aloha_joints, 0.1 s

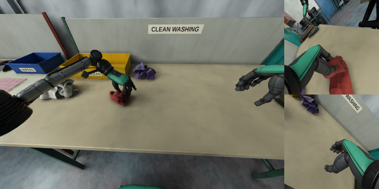R joints 50 112 -28 127 98 -55 23, 440 -359 1001, 0 1 -100, 100 10 0, 59, tips 15 10 124, 21 84 126, 4 84 126, -12 85 122, -28 87 109. L joints 85 40 -70 73 121 -84 -77, 544 117 885, -5 -17 -98, 29 94 -18, 9, tips 16 -26 125, 21 -50 125, 4 -51 126, -12 -48 122, -28 -90 109. Torso joints 184. Base. Head 3 32. Camera 177 5 1233, 73 4 -68, 5 -100 -1
[1.486, 0.692, -1.223, 1.279, 2.112, -1.460, -1.343, 0.10, 0.016, -0.026, 0.125, 0.021, -0.050, 0.125, 0.004, -0.051, 0.126, -0.012, -0.048, 0.122, -0.028, -0.090, 0.109, 0.874, 1.949, -0.485, 2.211, 1.706, -0.963, 0.410, 0.62, 0.015, 0.010, 0.124, 0.021, 0.084, 0.126, 0.004, 0.084, 0.126, -0.012, 0.085, 0.122, -0.028, 0.087, 0.109, 0.184, 0.000, 0.000, 0.000, 0.050, 0.550]

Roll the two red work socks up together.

[1.441, 0.688, -1.181, 1.223, 2.184, -1.485, -1.413, 0.01, 0.016, -0.043, 0.121, 0.021, -0.043, 0.123, 0.005, -0.048, 0.124, -0.012, -0.047, 0.122, -0.028, -0.091, 0.109, 0.874, 1.950, -0.485, 2.211, 1.706, -0.963, 0.410, 0.62, 0.015, 0.010, 0.124, 0.021, 0.084, 0.126, 0.004, 0.084, 0.126, -0.012, 0.085, 0.122, -0.028, 0.087, 0.109, 0.184, 0.000, 0.000, 0.000, 0.050, 0.550]
